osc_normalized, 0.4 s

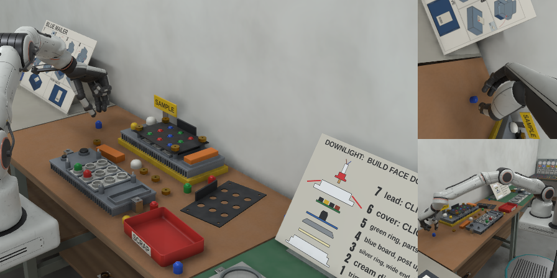R 714 509 72, 13 -34 -93, 93 37 0, 30, tips 22 41 177, 34 92 178, 9 92 178, -14 57 94, -31 55 84. Base. Camera -459 -1275 909, 64 65 -41, 72 -69 1

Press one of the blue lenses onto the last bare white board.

[0.010, -0.003, 0.002, 0.148, 0.044, -0.126, 0.55, 0.001, -0.013, -0.001, -0.001, 0.002, 0.000, 0.000, 0.010, 0.000, 0.000, 0.000, 0.002, 0.001, 0.001, 0.003, 0.000, 0.000, 0.000]
